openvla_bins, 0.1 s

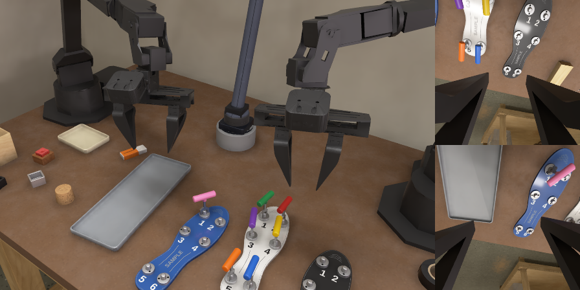R -118 0 707, -3 94 34, 98 10 -19, 63. L 124 51 570, -4 95 30, 96 12 -27, 36. Camera 564, 1 -83 -56

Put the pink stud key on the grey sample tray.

139 133 138 110 107 115 243 127 132 143 111 126 140 107
